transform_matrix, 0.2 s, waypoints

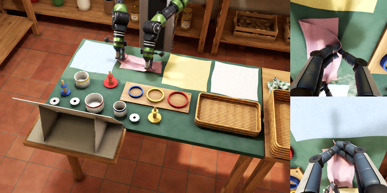R 433 -120 28, 0 0 -100, -100 0 0, 0, tips 0 -5 145, 12 2 145, -12 5 146. L 478 58 32, 0 0 -100, 100 0 0, 0, tips 0 4 145, 12 -4 146, -12 -3 146. Base. Camera 1642 294 1187, -63 -13 -76, -23 97 1
right matrix: 0.000 -1.000 0.001 0.433 -1.000 0.000 0.000 -0.120 0.000 -0.001 -1.000 0.028; gripper: 0.000; thumb: 0.000 -0.005 0.145; index: 0.012 0.002 0.145; middle: -0.012 0.005 0.146
left matrix: 0.005 1.000 -0.002 0.478 1.000 -0.005 0.001 0.058 0.001 -0.002 -1.000 0.032; gripper: 0.000; thumb: 0.000 0.004 0.145; index: 0.012 -0.004 0.146; middle: -0.012 -0.003 0.146
base: 0.000 0.000 0.000

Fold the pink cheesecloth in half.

right matrix: 0.000 -1.000 0.000 0.432 -1.000 0.000 0.000 -0.120 0.000 0.000 -1.000 0.038; thumb: 0.000 0.027 0.122; index: 0.012 -0.022 0.132; middle: -0.012 -0.021 0.132
left matrix: 0.005 1.000 -0.003 0.472 1.000 -0.005 0.001 0.061 0.001 -0.003 -1.000 0.044; thumb: 0.000 -0.029 0.122; index: 0.012 0.022 0.130; middle: -0.012 0.023 0.130
